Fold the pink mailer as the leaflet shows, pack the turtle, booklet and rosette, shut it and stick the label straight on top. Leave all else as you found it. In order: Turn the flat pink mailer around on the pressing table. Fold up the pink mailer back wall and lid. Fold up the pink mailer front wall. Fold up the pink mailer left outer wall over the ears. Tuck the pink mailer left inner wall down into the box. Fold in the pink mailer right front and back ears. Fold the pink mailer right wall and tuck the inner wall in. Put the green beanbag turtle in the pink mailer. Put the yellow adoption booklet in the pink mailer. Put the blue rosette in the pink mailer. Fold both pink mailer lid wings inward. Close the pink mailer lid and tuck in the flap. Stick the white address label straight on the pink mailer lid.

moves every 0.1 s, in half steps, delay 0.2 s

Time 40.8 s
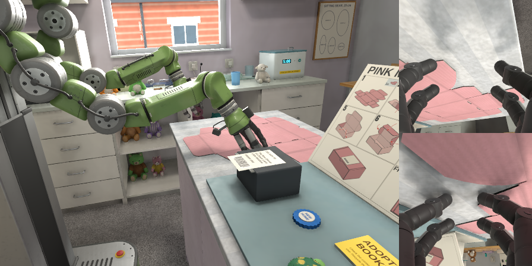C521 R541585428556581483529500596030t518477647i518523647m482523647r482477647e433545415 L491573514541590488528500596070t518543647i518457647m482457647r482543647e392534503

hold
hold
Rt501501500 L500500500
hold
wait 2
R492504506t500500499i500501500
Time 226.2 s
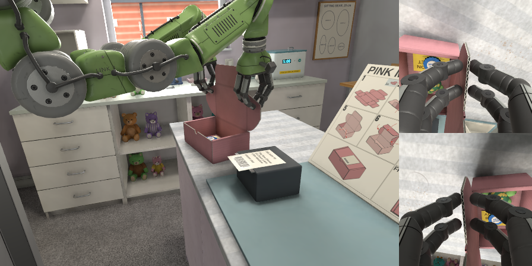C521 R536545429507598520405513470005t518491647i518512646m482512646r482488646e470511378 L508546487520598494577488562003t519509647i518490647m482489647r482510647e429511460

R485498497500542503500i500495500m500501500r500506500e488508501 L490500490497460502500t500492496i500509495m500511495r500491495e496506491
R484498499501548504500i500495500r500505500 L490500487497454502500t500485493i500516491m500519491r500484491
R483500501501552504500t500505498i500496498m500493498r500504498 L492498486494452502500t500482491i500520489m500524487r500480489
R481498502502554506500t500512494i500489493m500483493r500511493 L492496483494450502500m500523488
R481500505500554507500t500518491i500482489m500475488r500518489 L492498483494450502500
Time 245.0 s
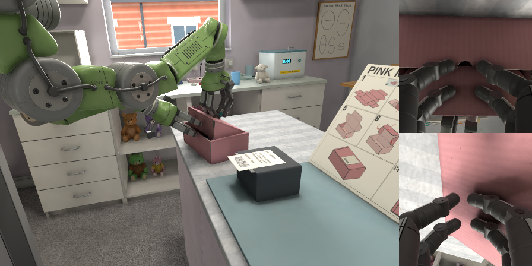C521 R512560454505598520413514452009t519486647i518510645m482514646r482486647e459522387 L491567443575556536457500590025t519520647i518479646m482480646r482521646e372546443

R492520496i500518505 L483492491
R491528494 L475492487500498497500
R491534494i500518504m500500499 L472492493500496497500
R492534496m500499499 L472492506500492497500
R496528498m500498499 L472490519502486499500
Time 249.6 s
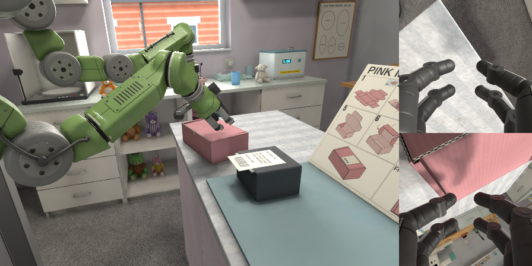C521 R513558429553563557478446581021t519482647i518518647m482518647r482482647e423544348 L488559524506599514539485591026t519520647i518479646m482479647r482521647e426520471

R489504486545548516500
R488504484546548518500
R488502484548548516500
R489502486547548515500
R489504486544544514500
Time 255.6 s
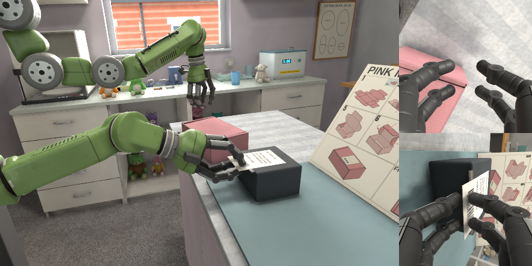C521 R516569380588542520541409509005t519490647i518511647m482510647r482489647e390549334 L500559486510599512562484577026t519520647i518479646m482479647r482521647e425521452

R499496498t500504498i500492496m500491496r500506497
R496488498t500506496i500488494m500487494r500509494
R493476498t500506497r500509495
R489466496i500490496
R485450497r500508497
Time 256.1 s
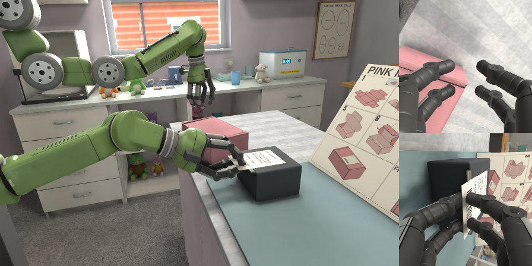C521 R516568380588542520541409509000t519493646i518508646m482508647r482493646e391549334 L500559486510599512562485577026t519520647i518479646m482479647r482521647e425521452

R488438497r500507497
R488434497m500491496
R489434496
R490446497
R494464499
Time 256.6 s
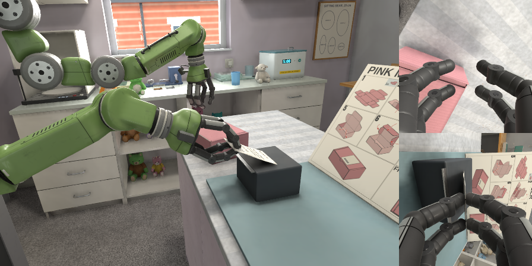C521 R513554379588542520541409509000t519494645i518506646m482507646r482494645e390546334 L500558486510599512562484577026t519520647i518479646m482479647r482521647e425521452

R496484498
hold
hold
hold
R499500518500498500500
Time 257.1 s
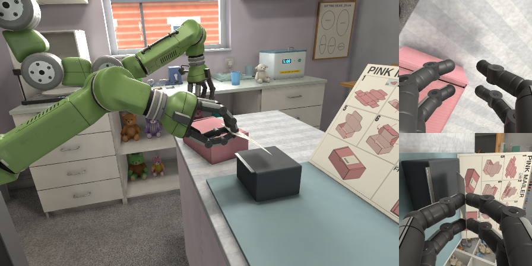C521 R512548379588543520541409509000t519494645i518506646m482507646r482494645e390545334 L500559486510599512562484577026t519520647i518479646m482479647r482521647e425521452

R500500540500492500500
R500500573500486500500
R502500599500480500500
R501500617500476500500
R498500622502476499500
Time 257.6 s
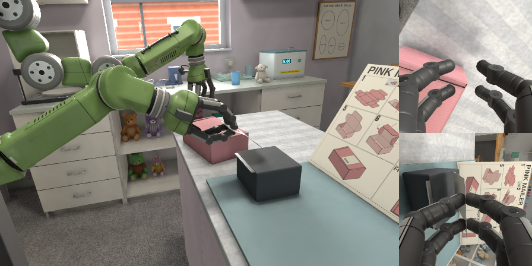C521 R512548387587543524541410512000t519494645i518506646m482507646r482494645e394545336 L500559486510599512562484577026t519520647i518479646m482479647r482521647e425521452

R487500625502480499500
R475500625500486500500
R465500622500492500500
R459504614
R462506599
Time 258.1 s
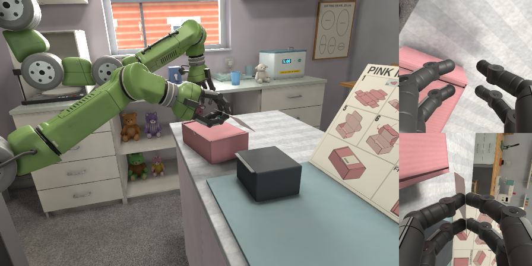C521 R510549422582542539538409519000t519494645i518506646m482507646r482494645e406544348 L500559486510599512562484577026t519520647i518479646m482479647r482521647e425521452

R469506579
R480506550 L500498497
R489502526i500491496m500490496r500506498 L504498495
R495500506 L513498487
L521500481
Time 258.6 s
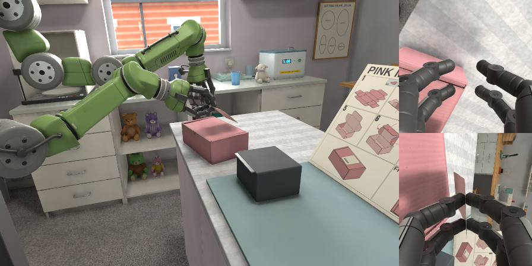C521 R504550443582542539538409519000t519494645i518506646m482507646r482494645e409543357 L500559486510599512562484577026t519520647i518479646m482479647r482521647e426521452

L524500479500502500500
R499498498 L523500480
L515500486
L507500492
hold
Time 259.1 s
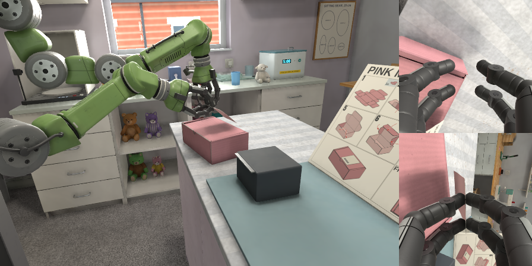C521 R503551443582542540538409519000t519494645i518506646m482506646r482494646e409543357 L506559482509599512563485576026t519520647i518479646m482479647r482521647e429519451

hold
hold
R498512497
R498526497500498500500
R494540495
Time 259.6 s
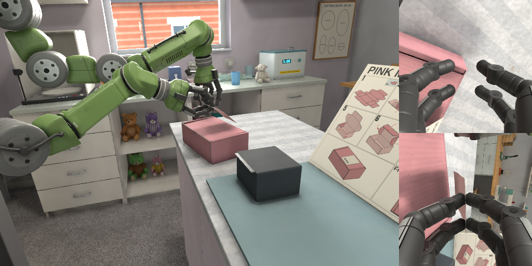C521 R503551443582542540538409519000t519494645i518506646m482506646r482494646e409543357 L506559482510599512563485576026t519520647i518479646m482479647r482521647e430519451

R491544492
R487542493
R486532491
R487522493
R491514494
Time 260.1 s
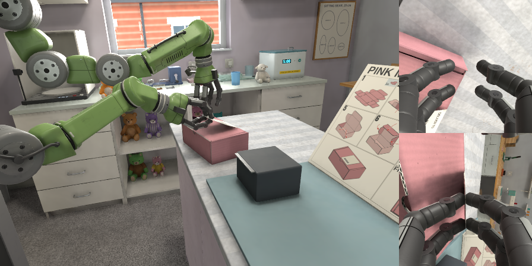C521 R501561442581542540538409519000t519494645i518506646m482506646r482494646e406546354 L506559482510599512563485576026t519520647i518479646m482479647r482521647e430519451

R495506496
R498502497
hold
hold
Rt500502499i500495498m500495498r500504499 L508498481
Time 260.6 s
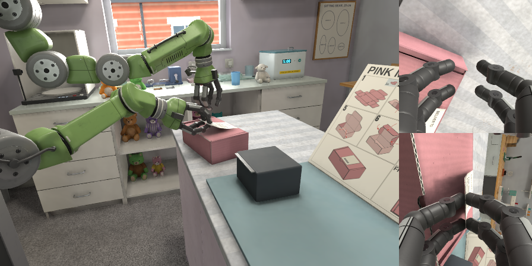C521 R500564442581542540538409519000t519494645i518506646m482506646r482494646e405546353 L506559482510599512563485576026t519520647i518479646m482479647r482521647e430519451

Rt500501500i500499500m500499500r500501500 L521500464
Rt500499500i500501500m500501500r500499500 L533502445
Rt500498500i500502500m500502500r500498500 L542502433
Rt500497500i500503500m500502500r500497500 L544504429
R499498498t500497500i500503500m500503500r500497500 L542506433
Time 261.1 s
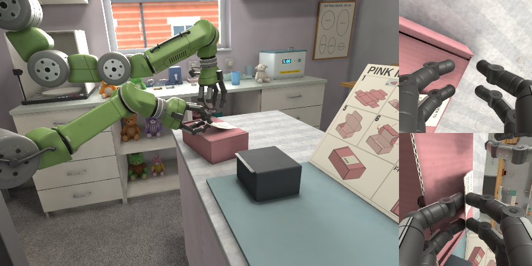C521 R500564442581542540538409519000t519493646i518508646m482507647r482493646e405546353 L512560472509599512563485576026t519520647i518479646m482479647r482521647e434517447

R499496498t500490500i500509500m500510500r500490500 L534512442
Rt500484500i500512500m500513500r500484500 L524514452
R499496498t500483500i500511500r500483500 L516518462
R500496500t500487500r500486500 L511518472
L507518482
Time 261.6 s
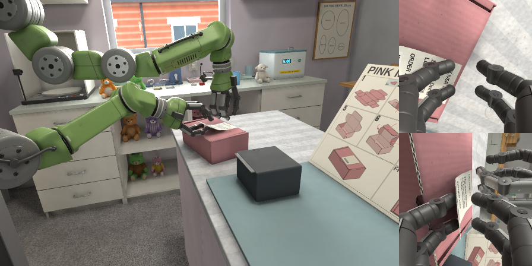C521 R500563442581542540538409519026t518477646i518519646m482519647r482481645e406546353 L520564459509599512563485576026t519520647i518479646m482479647r482521647e439515441

R499500498t500501500i500495499m500494498r500499500 L501516492
Rt500509499i500489497m500489497r500508499 L499518498
R499500498t500510499i500489497m500488496r500510498 L497516500
Rt500506499i500494498m500494498 L497516500m500499500
Rt500502500m500497499 L497518500
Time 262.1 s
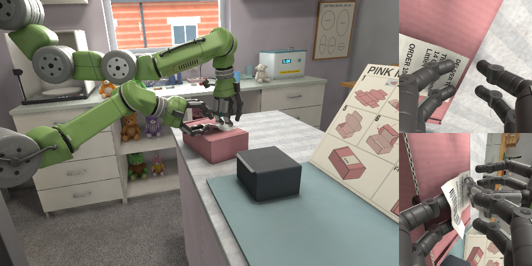C521 R501563442581542540538409519019t518478645i518513644m482512644r482482645e406546354 L522567456510599512563484576025t519520647i518479646m482480646r482521647e439517440

Rt500501501i500499501m500499501r500504500
Rt500500501i500501501m500501501r500501500 Lm500497502
Rm500501502r500500501 Li500498502
Ri500501501 Lm500496503
Ri500501501m500501501
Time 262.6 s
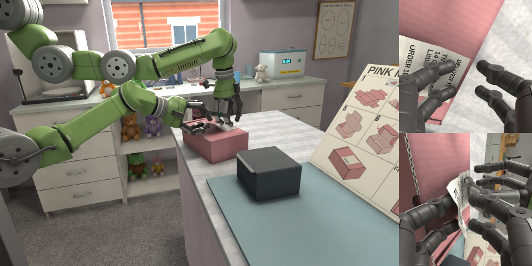C521 R501562442581542540538409519015t518481646i518511644m482510644r482485645e406546354 L522567456510599512563485576024t519520647i518480645m482481645r482521647e440517440

Ri500501501 Li500497502m500495503
R503500500 Li500497502
R504502502m500501500 Lm500494503
Ri500501501
Rt500499501m500501501 Li500496503m500493503
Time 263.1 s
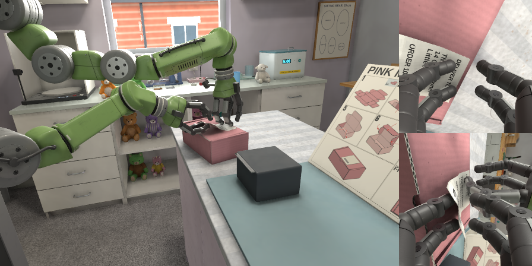C521 R501562442581542540538409519016t518481646i518513646m482511646r482485646e406546354 L522567456510599511563485576025t519520647i518480646m482481646r482521647e440516440

hold
Rr500499500
L497520500i500496502m500493503
R497500500
Lm500492502
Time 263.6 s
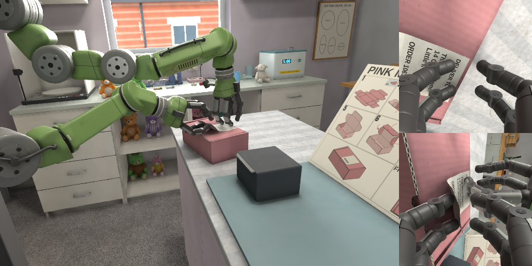C521 R501562442581542540538409519018t519480646i518514647m482513646r482484646e406546354 L522567456510599512563485576025t519520647i518480647m482480646r482521647e440516440

R496500498
Li500495502
R496500498 Lm500491503
R496500498
R493498498
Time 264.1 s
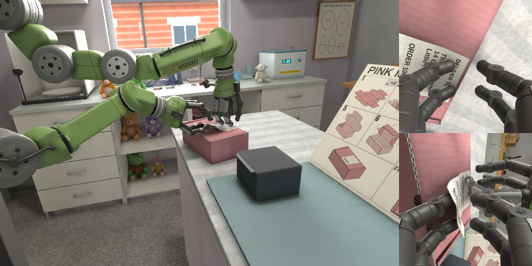C521 R500562442581542540538409519019t518479647i518514647m482513647r482483646e406546354 L522567456510599512563485576025t519520647i518479647m482480646r482521647e440516440

R493498498
hold
Lm500491503
R496498498
Rt500501500i500506500m500507500r500498500
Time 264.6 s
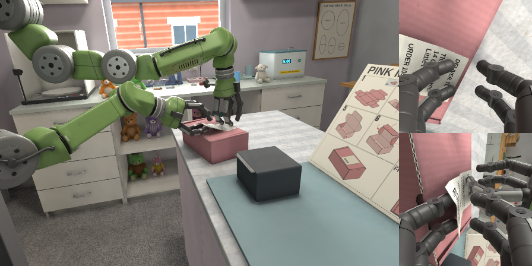C521 R499563441581542540538409519019t518479647i518514647m482513647r482482647e405546353 L522567456510599511563485576026t519520647i518479647m482480646r482521647e440516440

Rt500499500i500508500m500509500r500495500
R498498497
Rm500505500r500496499
R495500496t500499500 Lm500490503
R492500496
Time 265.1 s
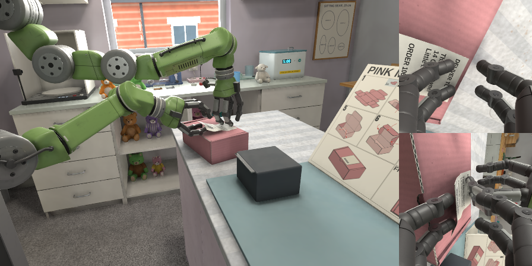C521 R499562441581542541537409519027t518479647i518521647m482521647r482478647e405546353 L522567456510599511563485576026t519520647i518479647m482479646r482521647e440516440

Li500496501
hold
Rr500499500
Rr500501500
R499502498r500502500
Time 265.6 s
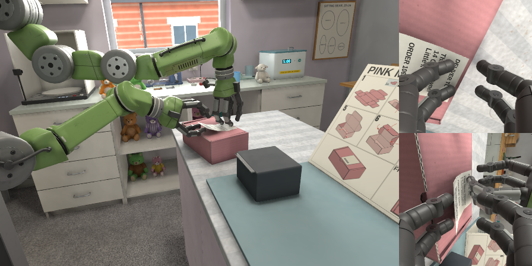C521 R498562441581542540538409519028t518478647i518522647m482522647r482476646e405546352 L522567456510599511563485576026t519520647i518479646m482479646r482521647e440516440

R495502496
R490500493 Lm500490503
R482500489
R471504485
R457512477
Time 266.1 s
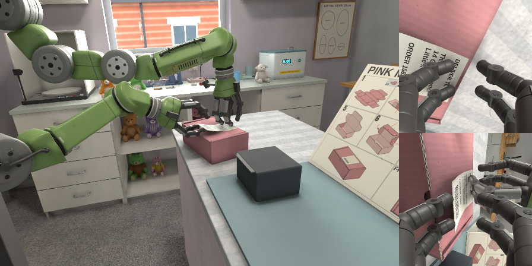C521 R496562440581542540538409519028t518478647i518522647m482522647r482478646e403547351 L522567456510599511563485576026t519520647i518479646m482479646r482521647e440516441

R452520474 Lm500489503
R460540478 Li500497502
R473556485
R485564494 L494520499
R496562498 L492518496
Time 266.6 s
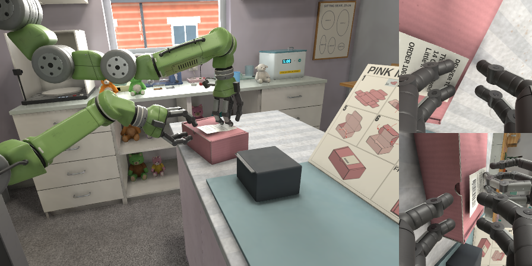C521 R486570434581542540538409519028t518478647i518522647m482522647r482478646e397549343 L522567456510599511563485576026t519520647i518479646m482479646r482521647e440516441

R509546506 L484516492
R520526510 L473514488
R520510510 L462512484i500494502m500487503
R513504507 L454512480
L453514478i500493502
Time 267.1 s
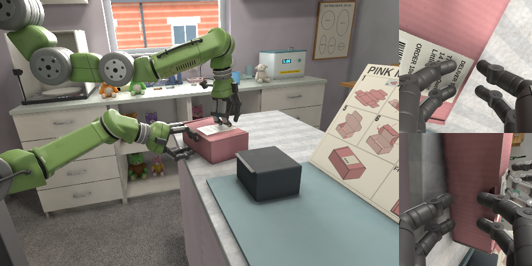C521 R488580436581542540538409519028t518478647i518522647m482522647r482478646e398551343 L519567455511599511563484576023t519520647i518481646m482480646r482521647e438518440

L455514477
L456516478i500492502
Ri500502501 L456516478i500492502
Rm500502501 L457514480
L458510482
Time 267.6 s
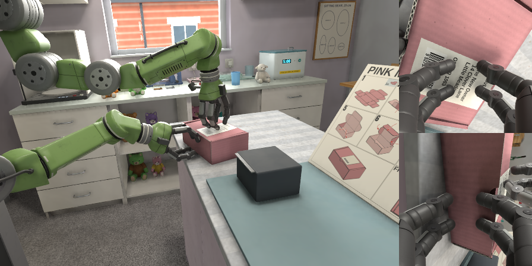C521 R489580436581542540537409519027t518478647i518521646m482521646r482478646e399551345 L509567450511599512563484576025t519520647i518480647m482478647r482521647e428523437

Ri500503501 L466498485m500490503
L478484491i500494501
Rm500502501 L490468497i500499500m500494502
R500500500i500502501 L496460498i500504499m500503499
Rm500500499 L496470498i500505499m500509498
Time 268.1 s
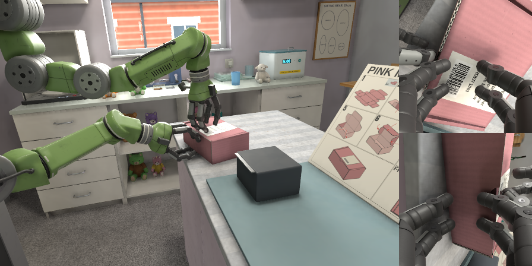C521 R489580436581542540538409519029t518478647i518522647m482522647r482478646e399551345 L502565447510599512563485576031t519520647i518474648m482469649r482521647e421524435

Ri500501500m500499500 Li500504499
Ri500499500 Lm500506498
hold
L500500500
hold
